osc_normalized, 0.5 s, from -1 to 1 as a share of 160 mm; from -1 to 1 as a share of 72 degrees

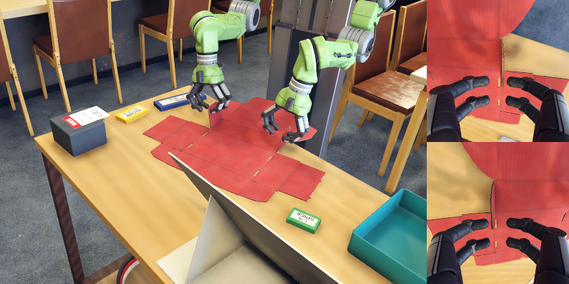R 420 -118 65, 14 18 -97, -2 98 18, 27, tips 18 -22 131, 18 21 131, -18 21 131, -18 -21 130. L 421 119 64, 14 -18 -97, 3 98 -18, 26, tips 18 21 130, 18 -21 130, -18 -21 130, -18 21 131. Base. Camera 1335 441 672, -72 -42 -56, -53 85 4

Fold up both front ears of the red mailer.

[0.179, -0.019, 0.018, 0.000, 0.000, 0.000, 0.57, 0.000, 0.000, 0.000, 0.000, 0.000, 0.000, 0.000, 0.000, 0.000, 0.000, 0.000, 0.000, 0.178, 0.007, 0.019, 0.000, 0.000, 0.000, 0.58, 0.000, 0.000, 0.000, 0.000, 0.000, 0.000, 0.000, 0.000, 0.000, 0.000, 0.000, 0.000, 0.000, 0.000, 0.000]
